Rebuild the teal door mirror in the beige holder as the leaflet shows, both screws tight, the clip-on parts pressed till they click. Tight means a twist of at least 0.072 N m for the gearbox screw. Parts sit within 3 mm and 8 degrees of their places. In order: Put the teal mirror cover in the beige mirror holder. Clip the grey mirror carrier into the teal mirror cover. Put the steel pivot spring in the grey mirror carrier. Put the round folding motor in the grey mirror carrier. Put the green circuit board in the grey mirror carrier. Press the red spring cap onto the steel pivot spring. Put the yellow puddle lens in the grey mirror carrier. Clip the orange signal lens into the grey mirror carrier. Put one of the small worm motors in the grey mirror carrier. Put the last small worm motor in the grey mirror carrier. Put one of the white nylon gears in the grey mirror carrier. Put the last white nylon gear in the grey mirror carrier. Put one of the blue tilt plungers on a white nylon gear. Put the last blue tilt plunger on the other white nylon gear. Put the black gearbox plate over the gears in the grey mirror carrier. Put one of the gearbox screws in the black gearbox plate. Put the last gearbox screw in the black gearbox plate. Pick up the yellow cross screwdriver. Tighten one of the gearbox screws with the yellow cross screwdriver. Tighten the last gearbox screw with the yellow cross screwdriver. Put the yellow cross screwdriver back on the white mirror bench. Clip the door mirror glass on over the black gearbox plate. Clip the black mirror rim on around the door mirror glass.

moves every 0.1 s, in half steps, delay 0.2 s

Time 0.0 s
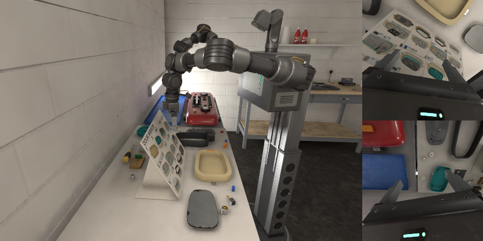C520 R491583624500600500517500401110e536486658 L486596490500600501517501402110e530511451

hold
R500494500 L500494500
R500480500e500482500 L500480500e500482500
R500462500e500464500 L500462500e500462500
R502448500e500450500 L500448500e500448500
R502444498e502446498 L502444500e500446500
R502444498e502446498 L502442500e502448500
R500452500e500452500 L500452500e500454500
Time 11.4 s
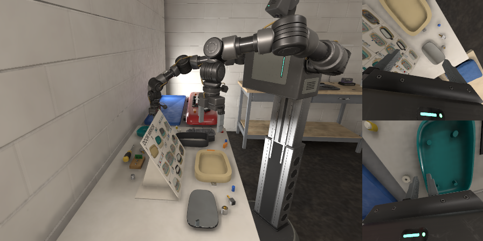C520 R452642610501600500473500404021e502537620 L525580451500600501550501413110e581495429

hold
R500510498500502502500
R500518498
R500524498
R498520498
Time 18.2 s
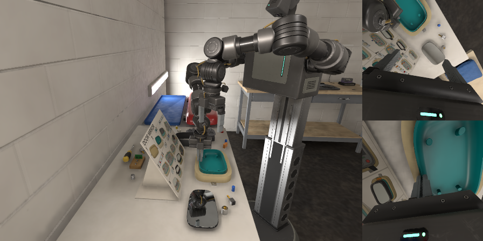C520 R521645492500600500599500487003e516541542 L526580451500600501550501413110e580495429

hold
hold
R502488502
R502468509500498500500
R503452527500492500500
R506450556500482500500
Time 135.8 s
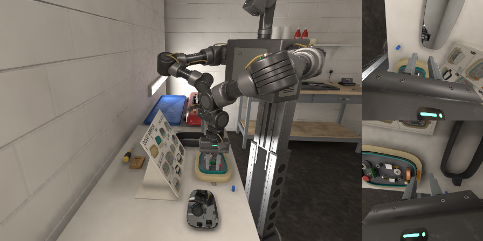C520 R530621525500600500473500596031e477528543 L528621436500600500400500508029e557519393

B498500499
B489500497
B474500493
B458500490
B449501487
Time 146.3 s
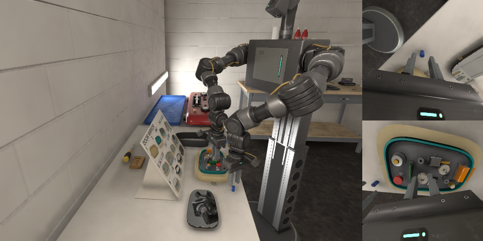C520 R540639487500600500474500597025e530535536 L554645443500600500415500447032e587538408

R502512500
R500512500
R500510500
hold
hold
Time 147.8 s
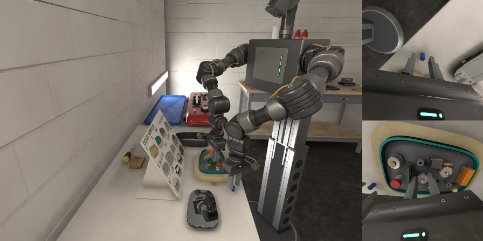C520 R540643487500600500474500597025e531539536 L554650444500600500415500447032e587541409

hold
L500500502500500500468
hold
hold
L502500500
hold
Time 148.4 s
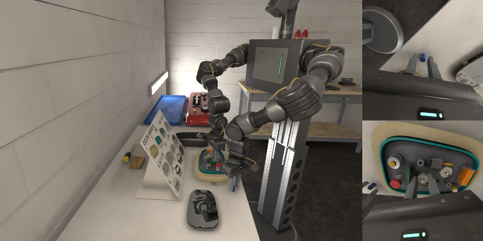C520 R540643487500600500474500597025e531539536 L554651444500600500415500447019e587542410

hold
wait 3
R500500500500500500510
R500500500500500500506
hold
hold
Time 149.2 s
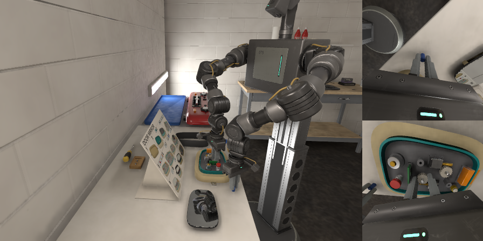C520 R540643487500600500474500597027e531539536 L554651444500600500415500447013e587542410

R500496502e497506504
R503476507e488498512
R507456516500498500500e475490526 L500496502
R516448544500492500500 L499480504
R530454577500488500500 L496456509500502500500
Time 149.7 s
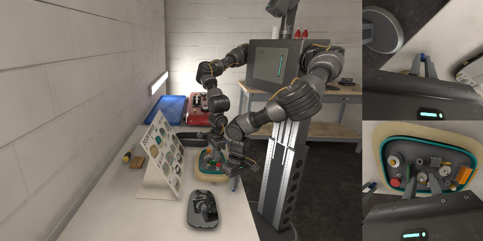C520 R540641487500600500474500597031e530539537 L555651444500600500415500447013e587542410

R543472608500484500500 L489430528500506500500
R550490625500482500500 L482416556500510500500e466448518
R552506634500480498500 L472418584500516500500e446446541
R554510636500480498500 L466432604500520500500
R552512634502480498500 L462456615500522500500
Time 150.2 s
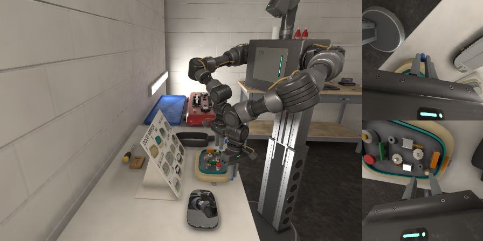C520 R549633509499600499463500593031e519535551 L552638450500600500413500451013e585535410

R553512632502480498500 L462474619498522500500
R553516630502480500500 L462494617500522500500
R553518630500480500500 L465510610500522500500e443512599
R552526624500482500500 L474524583500516500500
R546534612502484498500 L484528552500510500500
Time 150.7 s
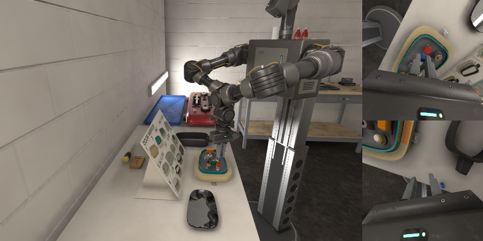C520 R561636540500600500448500585031e513541566 L543630478500600500405500468013e568531428

R535540584502488498500e508554544 L494520521
R521540551502490500500 L497510504
R510526522
L500500498
hold
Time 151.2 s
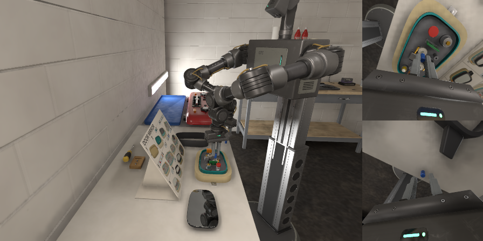C520 R570645561500600500439500579031e514553578 L540634487500600500404500474013e563534440

R500500500
hold
L500502500
L502506498
L502508498
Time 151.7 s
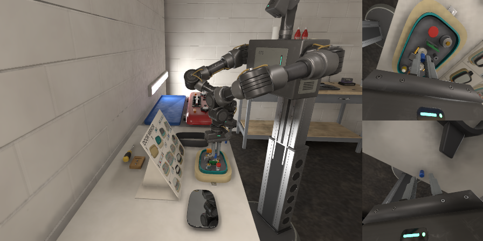C520 R570645562500600500439500579031e515555579 L540634487500600500404500474013e563534440

L502510500
L500512500
L500514500
L502516500
L502514500
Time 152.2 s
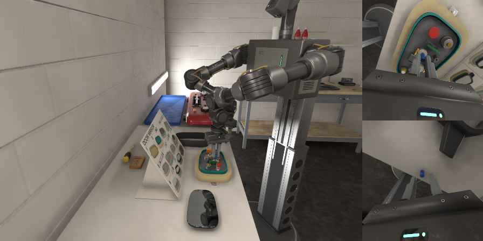C520 R570645562500600500439500579031e515555579 L540636487500600500404500474013e563535440

L502512500
hold
hold
R500510498
R499520496
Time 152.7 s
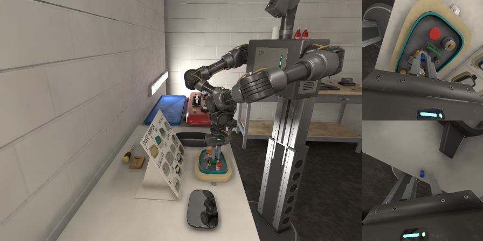C520 R570645562500600500439500579031e515555579 L540639487500600500404500474013e563538440

R499528496
R498528498e506530532
R500520500e506528532
R500510502e507524530
Re503512515
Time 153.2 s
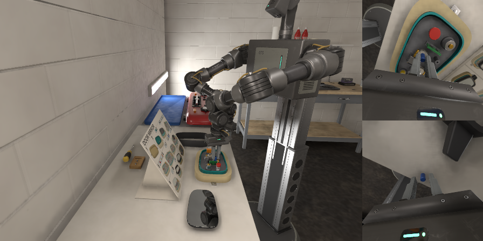C520 R570650561500600500439500579031e516558581 L540639487500600500404500474013e563538440

hold
hold
R502500500500500500469
hold
hold
hold
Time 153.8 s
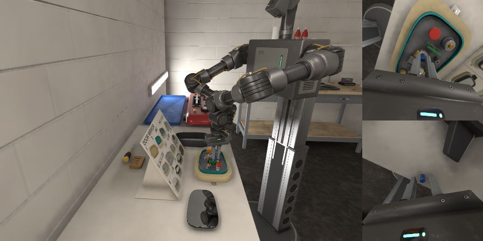C520 R570651561500600500439500579031e517562585 L540639487500600500404500474013e563538441

hold
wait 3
L500502500500500500510
hold
hold
hold
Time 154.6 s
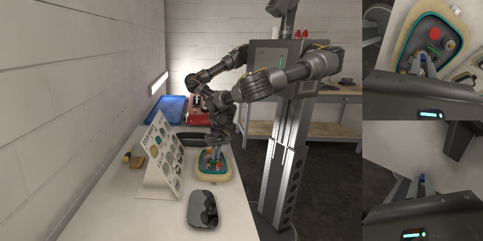C520 R570651561500600500439500579013e517562585 L540639487500600500404500474013e563538441

hold
hold
R499488496500502500500 L502488500
R496464491500504500500 L503470496
R482444468500508500500 L507450483
R463434438500516500500 L517436463
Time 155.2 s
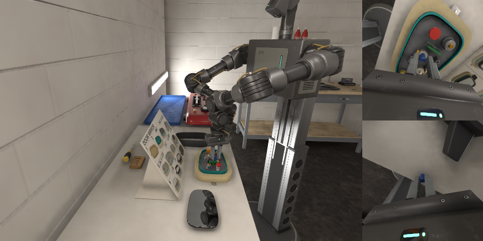C520 R570650561500600500439500579013e516561585 L541638487500600500404500474023e563538440

R446440407500524500500 L530440436e527446432
R436452386500530500500e487424449 L542452408
R433464378500532500500 L548466395
R432470375500532500500 L550472393
R429472377500534500500 L543476408
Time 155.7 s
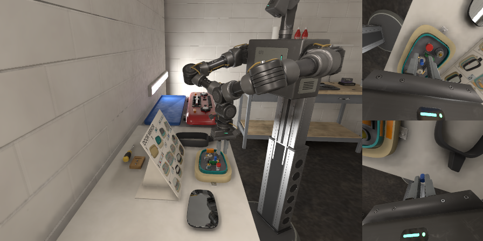C520 R559637542500600500454500589013e512546575 L547625473499600500404499474023e568527428

R427474379498534500500 L533482431
R429478381498534500500 L520490459
R430486383498532502500
R443504404500526502500
R459522433500518502500
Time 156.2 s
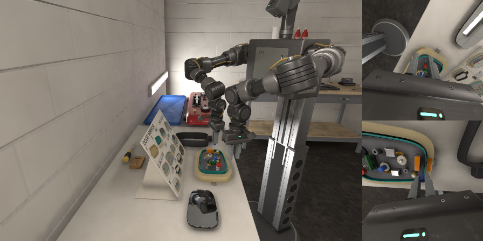C520 R542631513501600500480500598013e514537562 L555621456499600500404500474023e581522411

R480528466 L500500500
R492520488
hold
hold
hold
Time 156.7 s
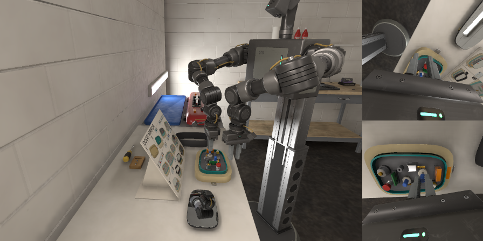C520 R535634501500600500491500600013e519539553 L555621456500600500404500474023e582522410

hold
hold
R502502500
R502504500
R502508498
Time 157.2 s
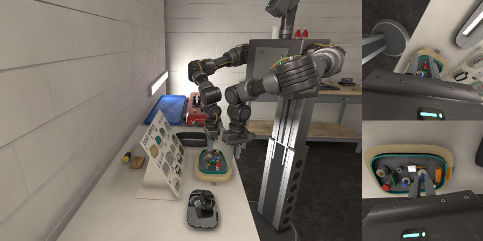C520 R535634501500600500490500600013e519539553 L555621456500600500404500474023e582522410

R500510498
R500512500
R500512500
R500512500
R500512500
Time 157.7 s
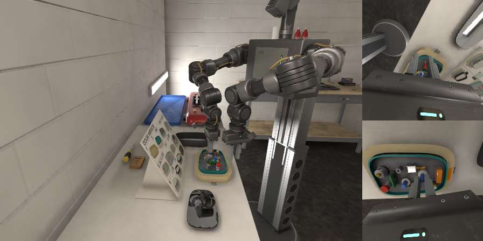C520 R535637501500600500490500600013e520540552 L555621456500600500404500474023e582522410

R500512500
hold
hold
hold
R500500500500500500510
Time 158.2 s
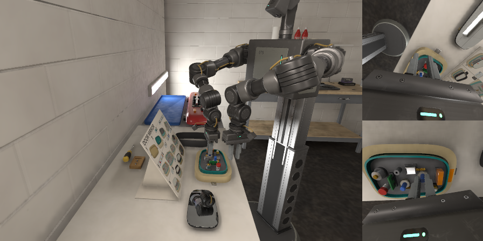C520 R535639501500600500490500600013e520542552 L555621456500600500404500474023e582522410

hold
hold
hold
R500496502 L499496504
R499478504 L492482519
R498454510 L484464540
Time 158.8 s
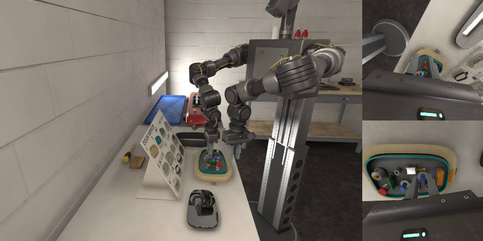C520 R535639501500600500490500600023e520542552 L555621456500600500404500474023e582522410

R491426529e470444529 L473442568e452456548
R482408554e461418544 L468428584
R474404576e455402569 L469432578
R468410594e457410588 L479450559
R467416600e461420599 L490474533
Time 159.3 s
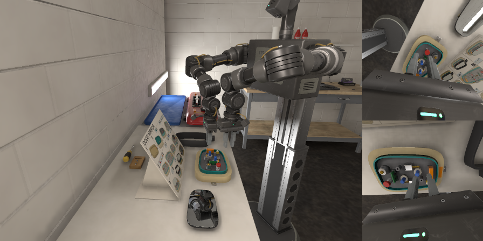C520 R533624507499600500490500600023e515532557 L550609469500600500404500474023e574515418

R469422592e473412591 L496490511
R476442573e485432570
R482454552e489448557
R493478529e494478533
R495490513
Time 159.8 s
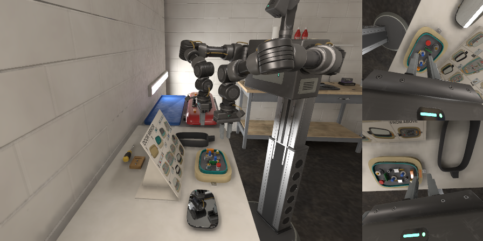C520 R526607528499600500490500600023e508512578 L547605475500600500404500474023e570511425

hold
hold
hold
B504500503
B514500511
